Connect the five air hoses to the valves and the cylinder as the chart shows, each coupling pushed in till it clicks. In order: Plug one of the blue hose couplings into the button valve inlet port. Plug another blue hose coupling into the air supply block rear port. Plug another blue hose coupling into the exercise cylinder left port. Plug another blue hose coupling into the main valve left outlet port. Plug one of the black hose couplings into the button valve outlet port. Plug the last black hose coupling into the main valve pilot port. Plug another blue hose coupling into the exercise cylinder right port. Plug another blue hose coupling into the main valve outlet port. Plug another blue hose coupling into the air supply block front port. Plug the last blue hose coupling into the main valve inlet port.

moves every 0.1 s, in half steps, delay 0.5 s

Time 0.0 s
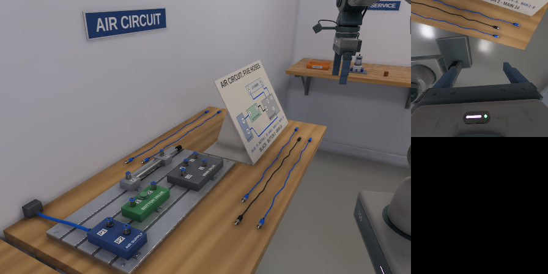C524 R607561505500600500517500598110e607489418

hold
B501500505
B505500517
B509500535
R496500499 B514501552
B517501564
B519501570
R499500499 B519501571
B518501568
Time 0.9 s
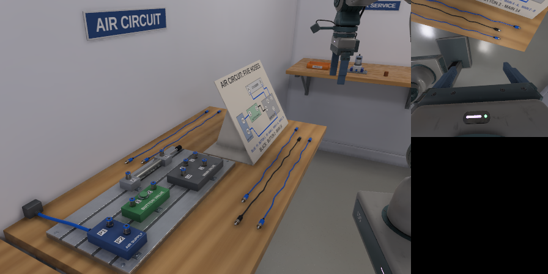C524 R603561504500600500515500599110e606489417

B516501560
B512501548
R501500502 B508501532
B504500513
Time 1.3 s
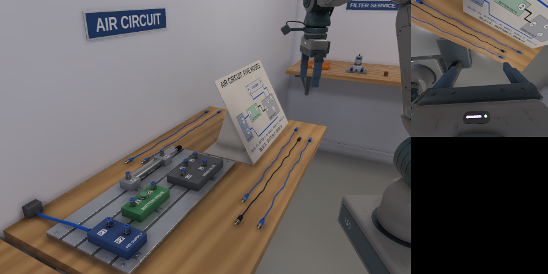C524 R573561494500600500494500600110e594489409

R504500502 B503500496
B504500482
B508500469
B512500457
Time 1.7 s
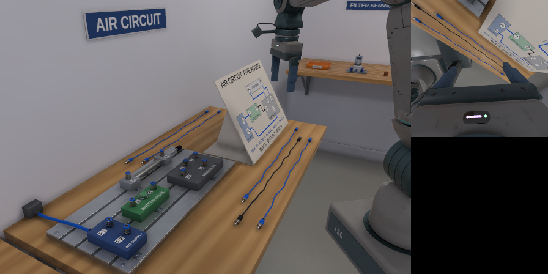C524 R554561483501600500479500598110e588489403

R499500503 B516500446
R501500502 B518499437
B521499429
B522499424
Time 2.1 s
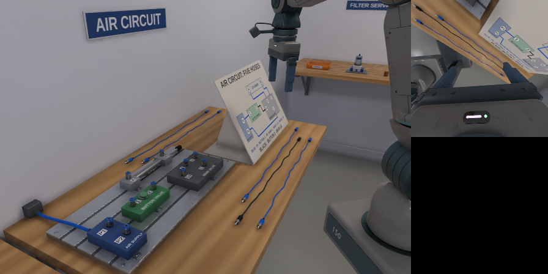C524 R556561486500600500483500598110e586489404

B523499420
B524498417
R501500501 B524498417
B523498421
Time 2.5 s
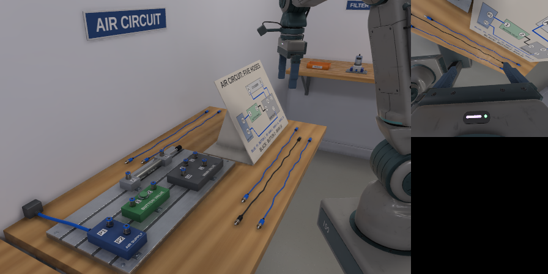C524 R565561496500600500500500600110e580489410

B521498427
B519499433
B517499442
B514499453
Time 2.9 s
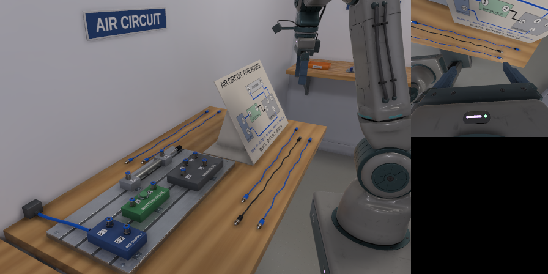C524 R579561507500600500523500597110e574489420

R498500499 B511499465
B507500478
B503500491
R498498499
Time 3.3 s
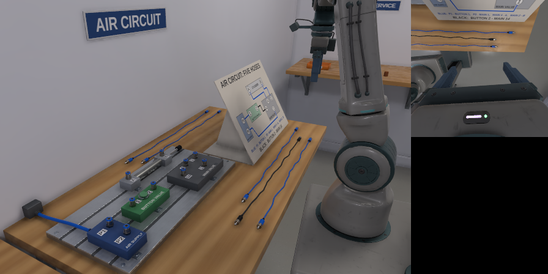C524 R593561513500600499541500591110e571489429

hold
R500500500
hold
hold
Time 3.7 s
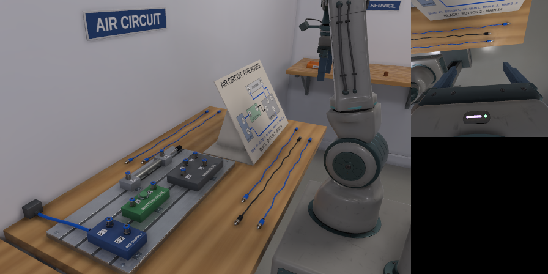C524 R598561515500600499548500588110e570489432

hold
E507501
E529504
E561509
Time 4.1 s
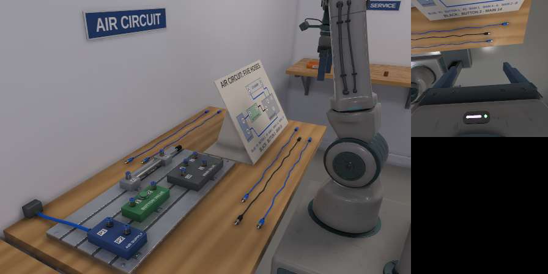C524 R598561515500600500548500588110e571489432

E590514
E603516
E595514
E566510
hold
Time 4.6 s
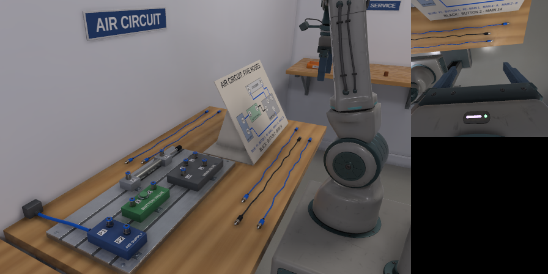C524 R598561515500600500548500588110e570489432

hold
hold
hold
hold
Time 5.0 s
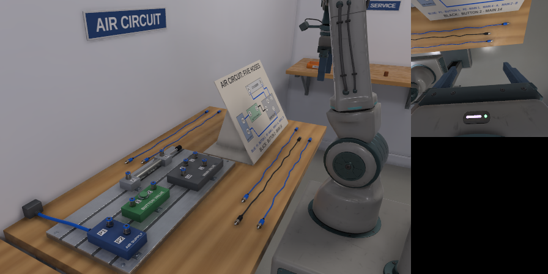C524 R598561515500600500548500588110e570489432

hold
R479502494499504498497
R456504485497510497487
R434506477498516494500
R423506473496518493490
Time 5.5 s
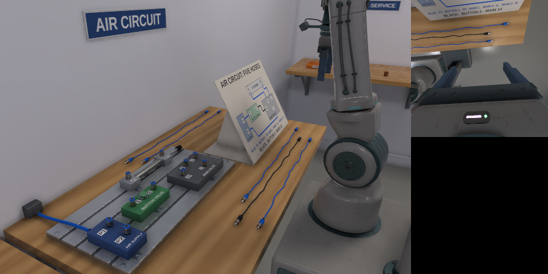C524 R598561515500600500548500588110e571489432

R409508469494522492500e497496471
R398508465492524494490e486498477
R391508463492526494500e476500481
R393508462492526494489e464504485
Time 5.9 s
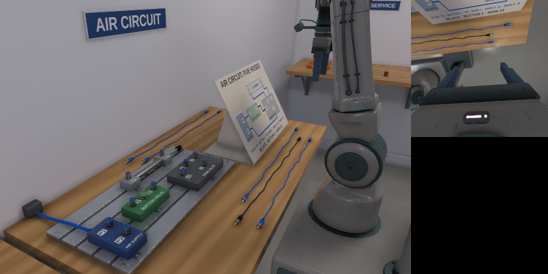C524 R590562512503600498554500584097e571488428

R393508462492526494500e450510490
R391508463491526492490e440514490
R391508463492526494500e434518493
R391510463491526495490
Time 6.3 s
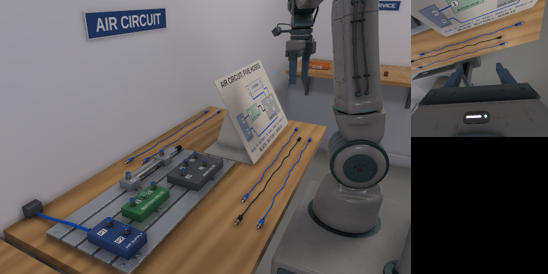C524 R570563505508599493567500574077e569487422

R391508463491526495500
R392510465489526496489
R394510466489526496500
R392512468489526496491
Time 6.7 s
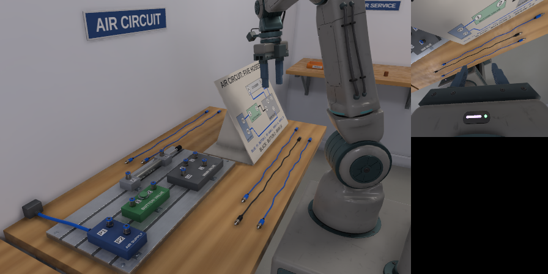C524 R547565497511598486580499560056e557490420

R391514469489526496500
R392518471487528497500e431542508
R395526478486528499500e432548515
R398536484486530499500e435552526
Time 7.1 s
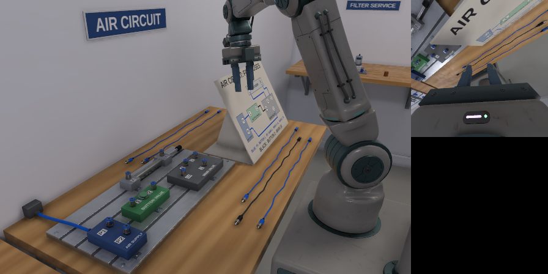C524 R524567489512597477590500544035e543495419

R404546494483532499500e439556536
R412554504482532500500e444560545
R418564517480532501500e452564558
R422570526478532502500e471558574
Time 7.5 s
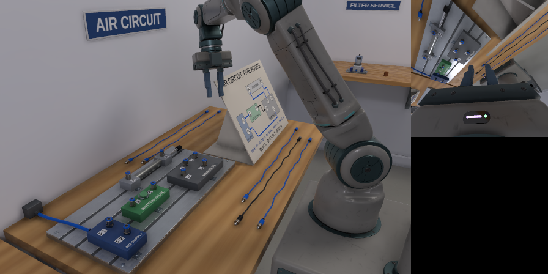C524 R502571483509594467597500525026e529504421

R426568536478532502500e480558585
R428564545480534504500e490560591
R426564552480534507500e493570592
R428564555481534508500
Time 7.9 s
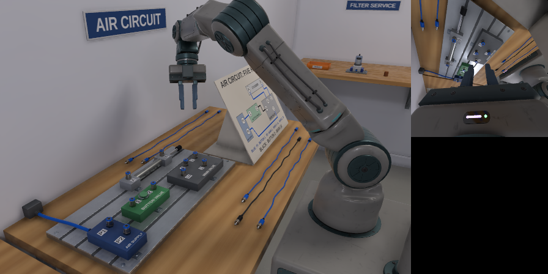C524 R483582483502589454600500503026e517517430

R437560550482530507500
R445556541485526507500
R457548533490522506500
R471540527492520506500
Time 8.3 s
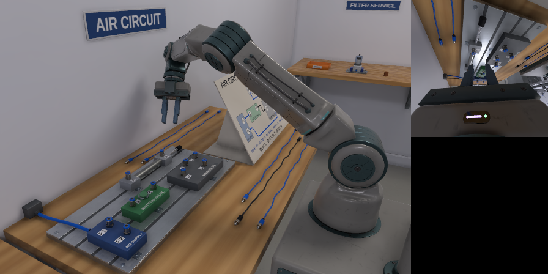C524 R467596491488580441598499480026e513530448

R484524516
R495508507
hold
hold
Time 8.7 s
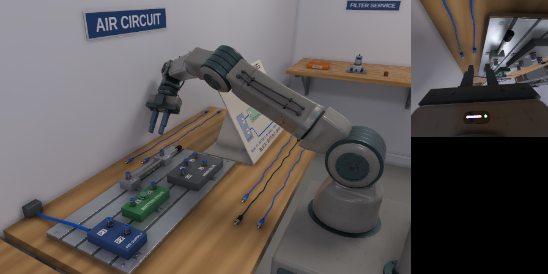C524 R455609499475572436593499462026e513545462

hold
hold
R497508490
R491516476500498500497
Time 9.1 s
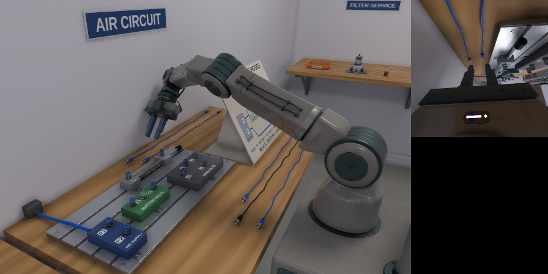C524 R453612501470571436590500457026e513548464

R486526462500496500500
R486530455500494500500
R486532455499494498500
R485532458
R489528468500498500500e482506476
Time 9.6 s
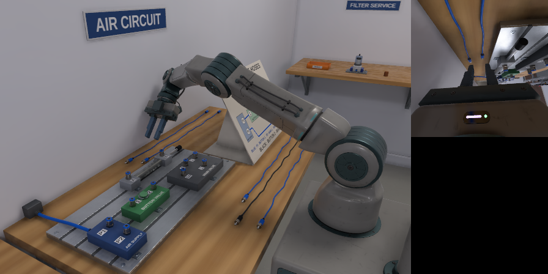C524 R453613499470571436591500458024e512547462

R494518477500498500500
R497514490
R499512498
R500510500
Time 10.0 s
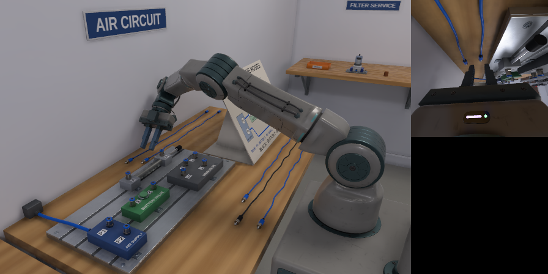C524 R449620489473571435592500461023e509548457

R500508500
R500510500
R501510502
R500510500
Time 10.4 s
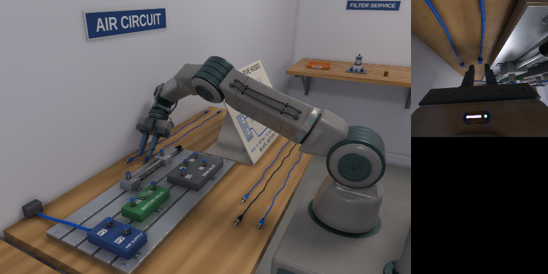C524 R448623486473571434592500462023e507549455

R500508500
R500506500
hold
hold
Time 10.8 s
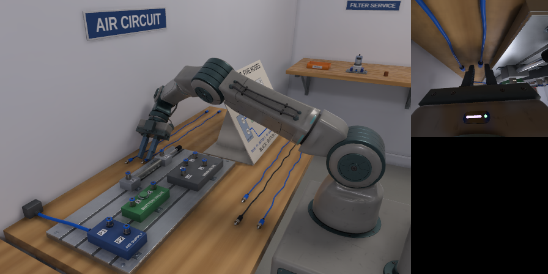C524 R448625486473571434592500462023e506550455

R500504500500500500477
hold
hold
hold
R499496498503500500500
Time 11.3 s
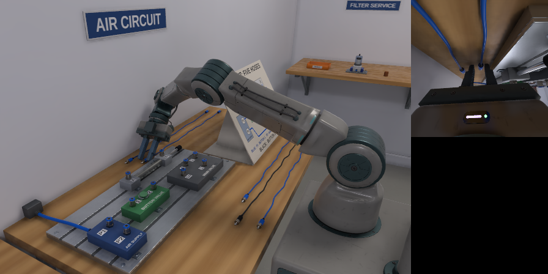C524 R448626486473571434592500462023e506550455

R497482497
R499460490506496498500
R503444485510494497500
R502436475515490496500
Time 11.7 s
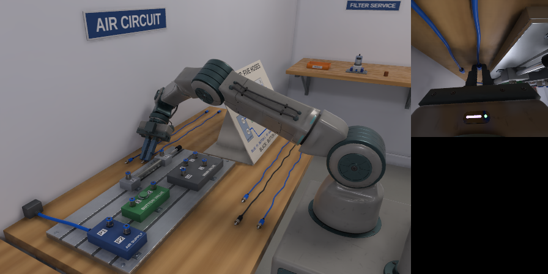C524 R449626486473570434592499462011e506550455

R501430467518486493500
R501428460524482491500e498448432
R502434456526480491500e498450423
R504442452528476493500
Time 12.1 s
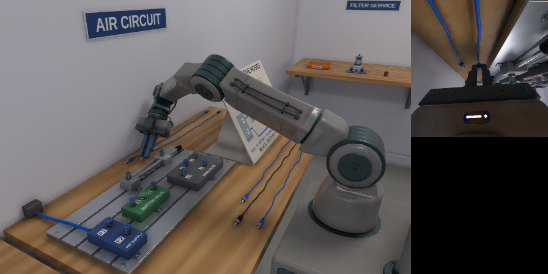C524 R449619485475574437593500464011e507545452

R506450454526474494500
R504458455526472497500
R506464454526472497500
R507466455527472498500
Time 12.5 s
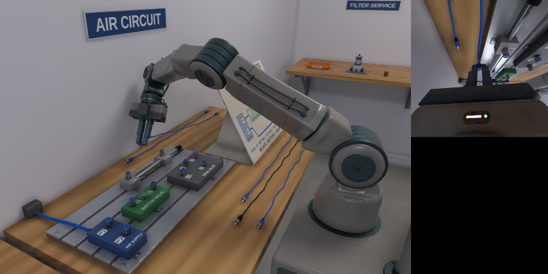C524 R449605477486584447597500475011e507533438

R507468455526472499500
R507472455524472501500
R505476456525472502500
R505480456527472504500e526472428
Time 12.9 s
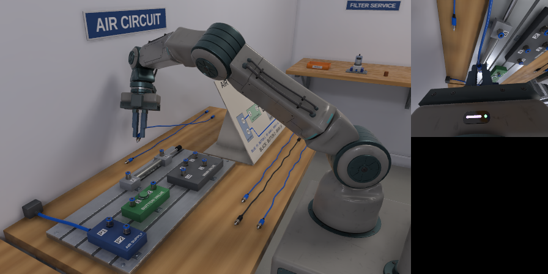C524 R450596467497593463600501495011e509524424

R505482456525472505500e530474430
R505486456524472506500
R505490456524472506500
R507494455522472508500
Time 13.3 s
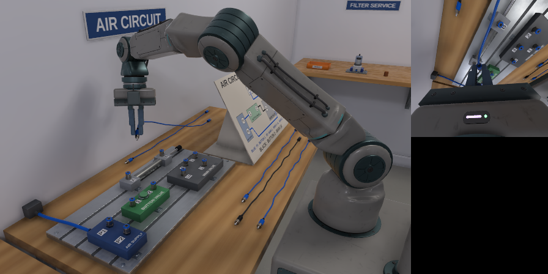C524 R451590458502598481599501515011e514517410

R505496456523472509500
R505498456523474512500
R505500456523474512500
R504502455522472513500
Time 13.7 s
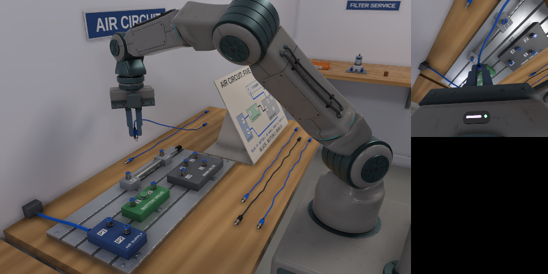C524 R452587449500600499594501535011e521511396

R504504458520472515500
R504506458518472516500e551480465
R505508456518472516500
R504512458518472516500
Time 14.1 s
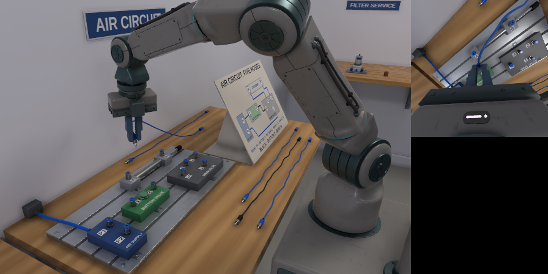C524 R454586440490598514585501553011e531505386

R505514459517472517500
R503518461517472520500
R503522461515472521500
R502526462512472521500
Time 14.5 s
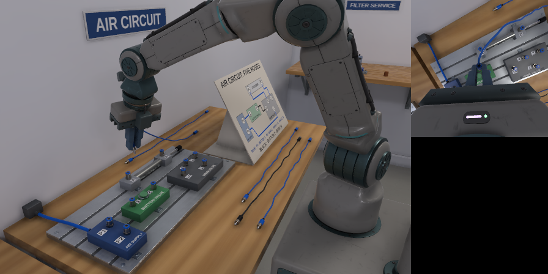C524 R454587431475594525572501569011e542501379

R500528463512472521500
R503528466512474521500
R504524468510476521500
R502520475507480518500
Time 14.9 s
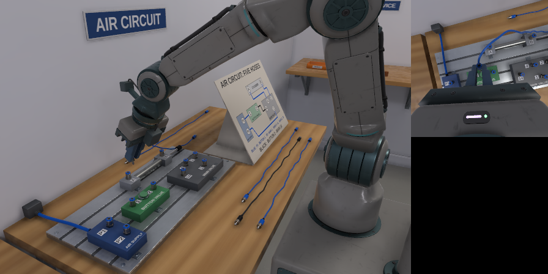C524 R455591422457586529556500583011e552497377

R500516482506484513500
R500512484504488507500
hold
hold
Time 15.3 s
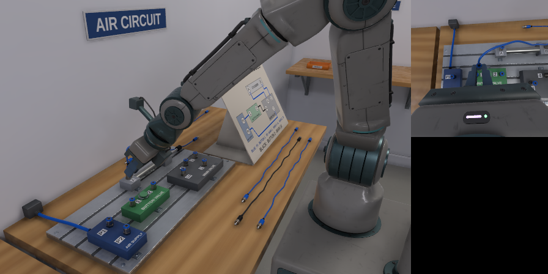C524 R456597415440576526540500592011e555495380

hold
hold
R500500500
R500502500
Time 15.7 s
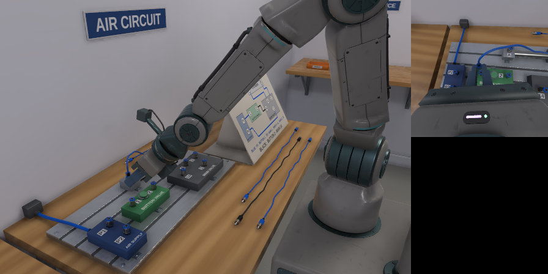C524 R456600412433571522532500595011e554494383

R501512502
R503524503
R501530504
R500530503
R500526500
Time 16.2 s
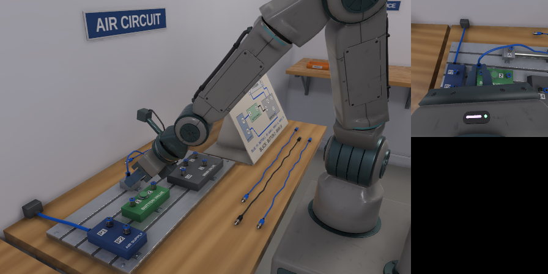C524 R456600412433571522532500595011e554494383

R500520500
R500518500
R500520500
R500522500500500500500
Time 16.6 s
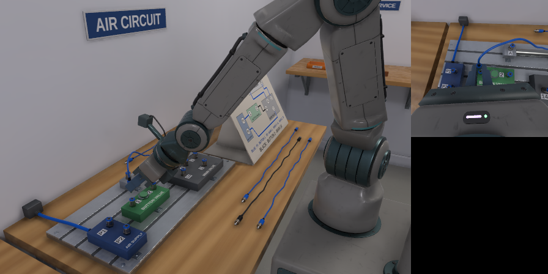C524 R456605413433571522532500595011e550496384

R499526498
hold
hold
R500510500
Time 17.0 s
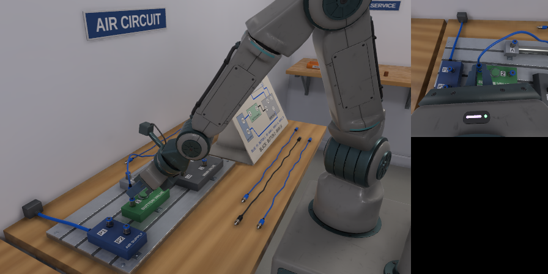C524 R456608413433571522532500595011e547497384

R500506500
hold
hold
R500500500500500500500
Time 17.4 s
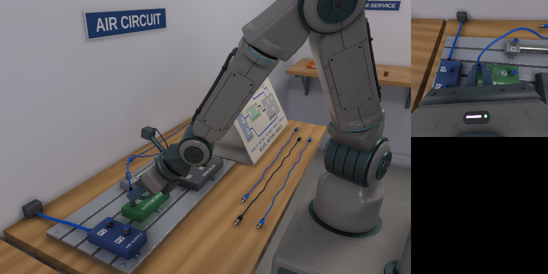C524 R456610413432569523532500595011e545498383

hold
hold
hold
R500500500500500500515
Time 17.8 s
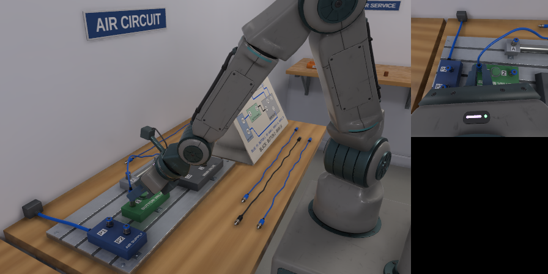C524 R456610413432570523532500595011e546497383

hold
hold
hold
hold
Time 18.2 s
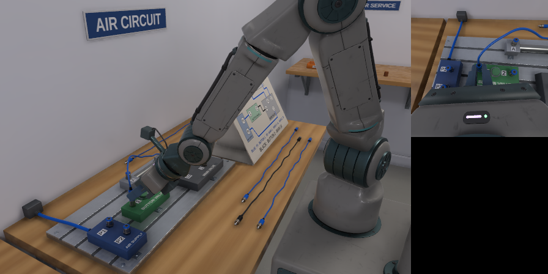C524 R456610413432570523532500595011e546497383

R509496498499500498500
R517488496497498497500
R527478498499496496500
R529468504500492494500
R527458514498486491500
R525452523495482488500
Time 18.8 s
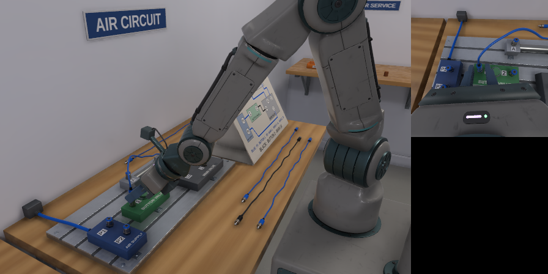C524 R456610413432570523532500595026e547497383

R517458527497482490500
R510470521501486492500
R506480516501488492500
R504480515499488493500
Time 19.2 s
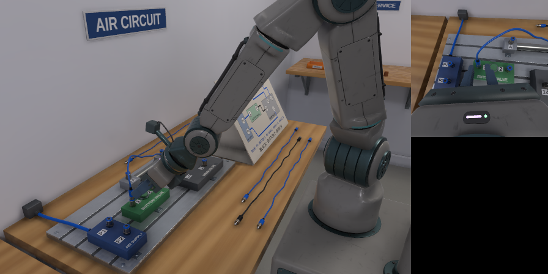C524 R462605412434572519527499596026e556492391

R504478520500490494500
R504480517500490494500
R505478522501486492500
R507470533500482487500
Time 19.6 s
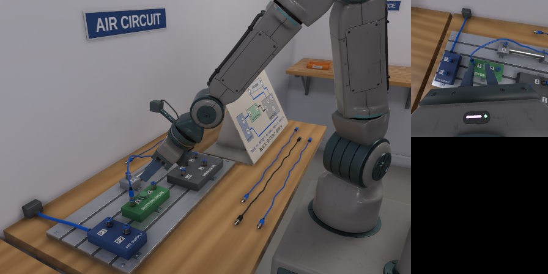C524 R465597417437577511517500599026e562488402

R510464536500478484500
R511464541501474483500
R511464551502470480500
R512468558502468477500
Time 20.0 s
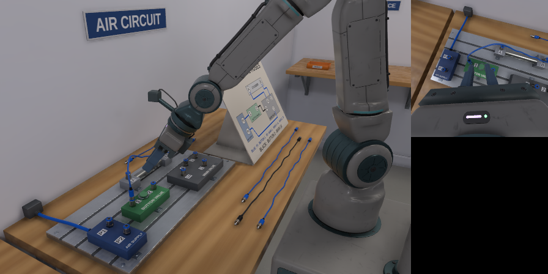C524 R466593421441581505508499600026e567487412

R513476559505468478500
R513484559506468476500
R513490562509470477500
R513494565509470477500
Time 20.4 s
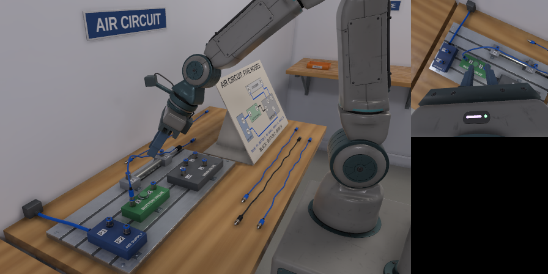C524 R468586429450587496491499600026e569486415

R514498564510470478500
R514500567512470477500
R514502567515470477500
R514504569515472477500
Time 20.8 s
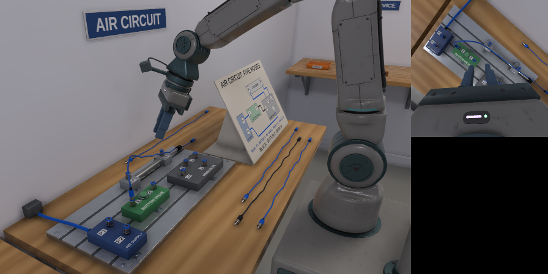C524 R470581439465593489470500595026e566487418

R515504571518474477500
R516508575520474478500
R515512577520474478500
R514520579522476479500
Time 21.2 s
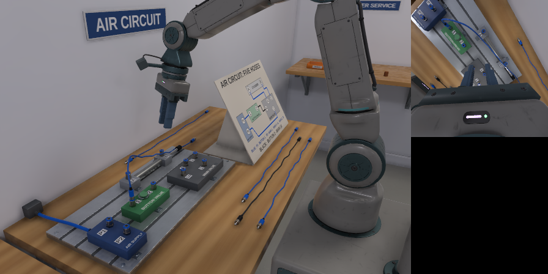C524 R473580455485598491447500585026e556491424

R516526581525478479500
R517532582526480478500
R514538585529482478500
R512548586530484480500
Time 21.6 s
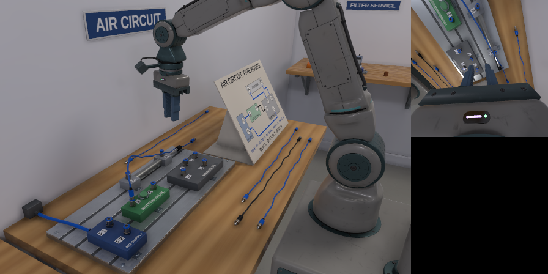C524 R476582470502600502431499572026e549494429

R512556583530484480500
R511562579530486480500
R509568576533488480500
R505568569533490483500
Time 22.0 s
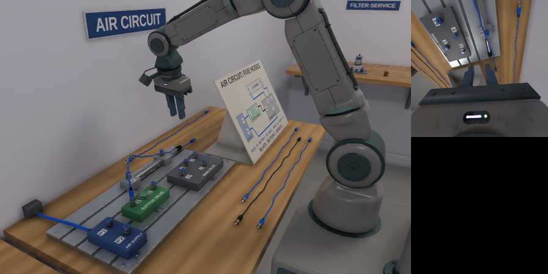C524 R480587487515597521420500560026e541499433

R503564557530492486500
R502554546524494488500
R501544536519496492500e454542492
R501528523512496495500
